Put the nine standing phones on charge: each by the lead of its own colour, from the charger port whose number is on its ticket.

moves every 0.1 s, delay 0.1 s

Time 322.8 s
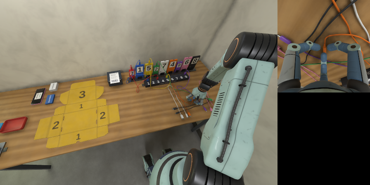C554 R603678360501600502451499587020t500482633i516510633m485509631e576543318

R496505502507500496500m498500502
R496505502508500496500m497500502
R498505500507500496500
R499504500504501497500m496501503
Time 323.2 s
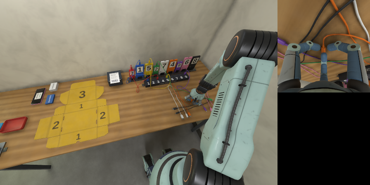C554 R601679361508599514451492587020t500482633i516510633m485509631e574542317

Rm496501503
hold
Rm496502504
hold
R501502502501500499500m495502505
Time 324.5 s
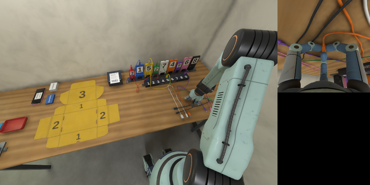C554 R603680363513597521451488586011t500486632i512507632m489507629e574542318

R500503501i495497497m503498500
hold
hold
R500494501
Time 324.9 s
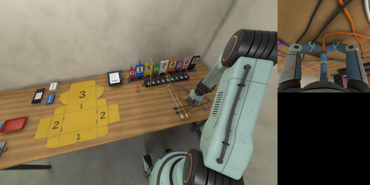C554 R603680363513597521451488586008t500486632i512507632m492505628e574542318

R500485501
R500476501500500501500t500503499
R500469500t500502499i498497498m499501501
R499458501
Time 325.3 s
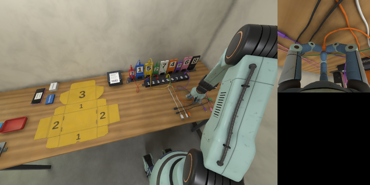C554 R603670363512597521451487586008t500487632i511508632m492505629e571536313

R496449503501498500500
R486449508502493500500i497497498
R476454513504488500500t500503499m500500501
R468460518506484500500t500503498i496496497m501499500
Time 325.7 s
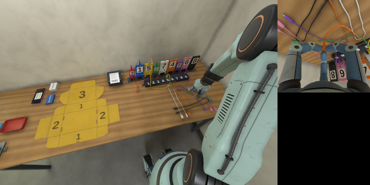C554 R595647368509596527440484579009t500487632i511508632m491505630e564523302

R463463521508481500500
R461466522509480500500
R461467523509481500500i497497497
R460467523510481500500t500502499i497497498m499500501
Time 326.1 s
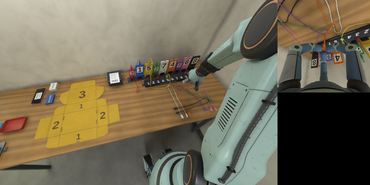C554 R580634376502592539422477559008t500487632i511508632m492505629e556517294

R461467522511481499500i498497498m499501501
R461467522512481499500t500501499
R462468522512481499500i498498498m498501501
R469473518510484498500
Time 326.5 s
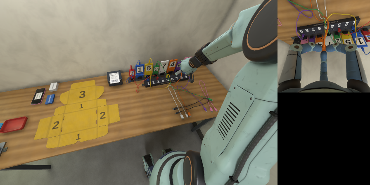C554 R561618387489584554408471527009t500486632i511508632m491505630e551513288

R478481512507489499500m499500500
R488490507504494500500t500502499m501500500
R496497503t500501500i499498499m501500500
Rm500500501
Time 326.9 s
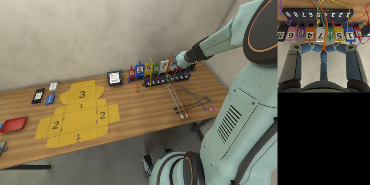C554 R556614390486581557406471518009t500486632i511508632m491505630e550512286

hold
Rm499501501
hold
hold
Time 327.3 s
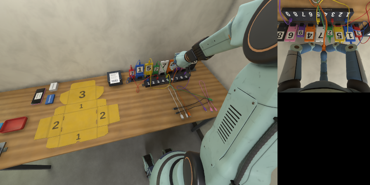C554 R556614390486581557406470518010t500486632i512508632m490506630e550512286

R501501500
hold
hold
hold
B502498500
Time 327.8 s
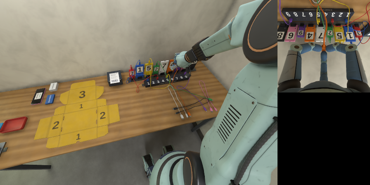C554 R557614390486581557406470518010t500486633i512508632m490506631e550512286

B508492500
B516484499
B524477499
B529472499
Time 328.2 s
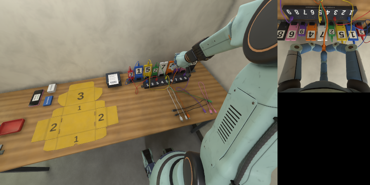C554 R557614390486581557406471518010t500486633i512508632m490506631e550512287

B532470499
B532469499
B530471499
B525475500
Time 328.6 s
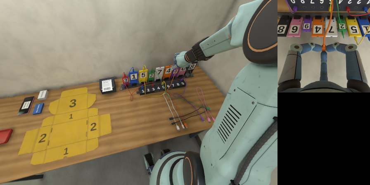C554 R556614390486581557406470518010t500486633i512508632m490506631e550513286

B519482500
B511490500
hold
hold
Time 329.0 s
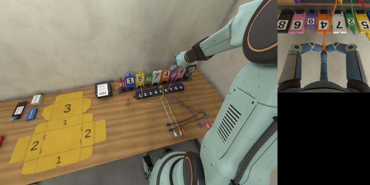C555 R556615390486581557406470518010t500486633i512508632m490506631e550513286

hold
hold
hold
hold
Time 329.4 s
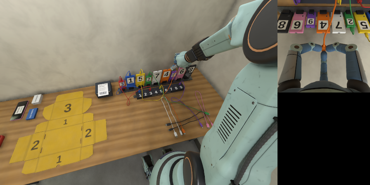C554 R557614390486581557406470518010t500486633i512508632m490506631e550513286

hold
R498507509
R497515519
R496524526
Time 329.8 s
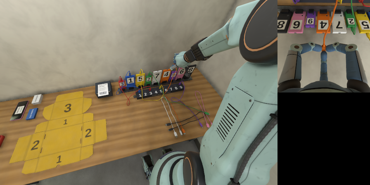C554 R556617394486581557406471518010t500486633i512508632m490506631e550515291

R495529527t500502499i497499498
R495531523
R495531518
R496528514
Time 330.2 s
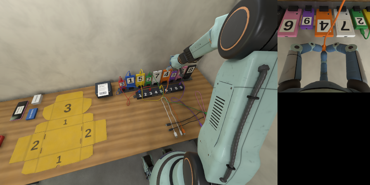C554 R554630404486581557406471518010t500487632i511509632m490506631e551523304

R497522511
R499512506
R500504502
R500500500
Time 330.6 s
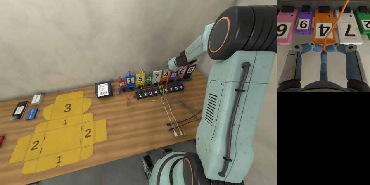C554 R553637407486581557406470518010t500487632i511509632m490506631e552527309

Ri499497499
R499500500
R499503500496500500500
R500507499493500499500
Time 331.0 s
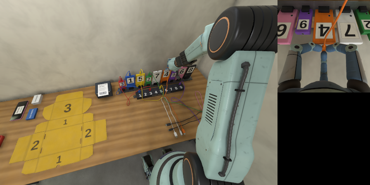C554 R553637407486582555406471519010t500487632i511509632m490506631e552528309

R501508500493500498500
R500507500495500498500
R500506500
R500505499i499498499
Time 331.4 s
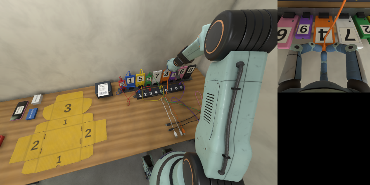C554 R553640407488586549406475521009t500487632i511508632m490506630e551530311

R500506499t500500501i500499500
R500506499500500499500t500498500i501501500m499500501
R500505499500502495500t500496500i503502500m497502501
R499504500501503491500m496502502
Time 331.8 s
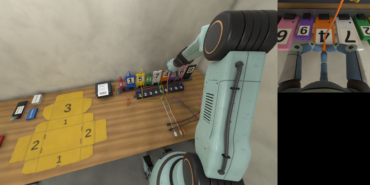C554 R553641406491586549405477522011t500485632i512510632m491506628e550530312

R499503501503503490500
R499504501505502491500m496502504
R500504500505502492500m497502505
R500504500506501495500m497503506
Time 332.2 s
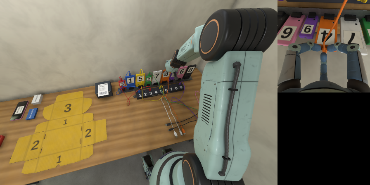C554 R554641407504583555404488524015t500483632i514510632m488507627e547529311

R499505501508500499500m497503506
R500505501509499503500m497504506
R502505501507498506500m498504506
R502505501504497508500
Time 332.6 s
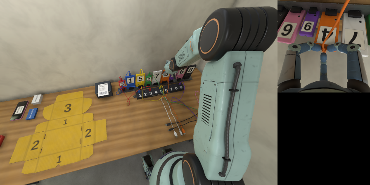C554 R553641407501576565404482521018t500483632i514510632m485509631e548528310

R502505501502496510500
R501505501501495513500m501500502
R500505500502496512500t500501500i499497499m502498499
R500503500506498508500t500503499i496496498m506495495
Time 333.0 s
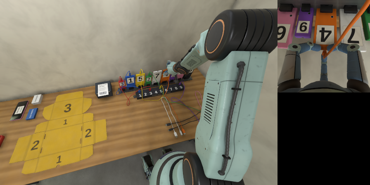C554 R553642407483571568408465514019t500484632i514509632m483511633e552530311

R500501501508499503500
Ri497498498m505496496
R501499500t500502499i497498498m505497497
Rt500503499i496498498m506497497
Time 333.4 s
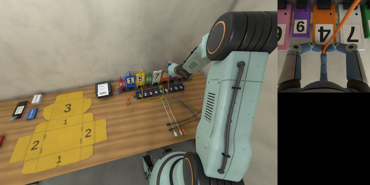C554 R553642407482567572408463511012t500486631i511506630m486508631e554530312

R500499500t500504499i496498498m505497498
R500499500t500504498i495498497m506497497
R500499500t500502499i497498499m505498498
R500499501t500502500i497498499m505498498
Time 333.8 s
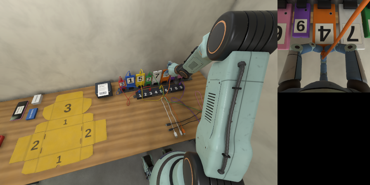C554 R553641407482567572408463511007t500489630i510505630m488506631e553530312

hold
R500500500
hold
R500497500500501499500t500504497i494497496m508496494
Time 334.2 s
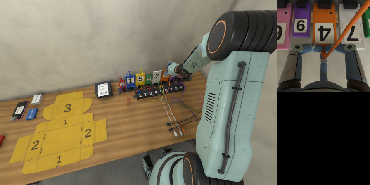C554 R553641407482567572408463512007t500489631i510505630m488506631e553530312

R500491500499502496500t500505496i492496495m509495493
R499488501495503490500t500506497i491496495m510495493
R498489503491505483500
R498491504486507480500i491496495m511495493
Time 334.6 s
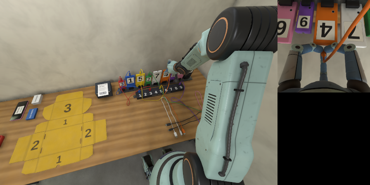C554 R553637408495573568404477518005t500490630i509505630m489506631e549527308

R496494502480508479500t500507496i490495493m513494491
R498493503475508484500t500508495i488494492m514493489
R498494503473507493500i488494491m515493488
R498495504472505501500
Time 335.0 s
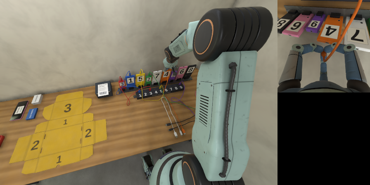C554 R553634408520590539405507531005t500490630i509505630m489506631e543530312

R499495504472503507500t500507495i489494492m513494489
R500496503475501511500t500508495i488494491m515493488
R500497502478499514500
R501498501485498512500
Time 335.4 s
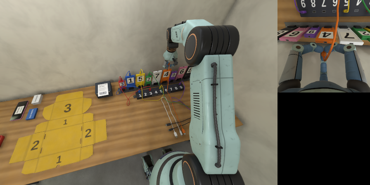C554 R552633409506600502405505530005t500491630i509505630m489506631e547545324

R501499501494498506500
Rt500506496i489495493m513494490
R500500499500500500500t500504498i492496495m511495492
hold
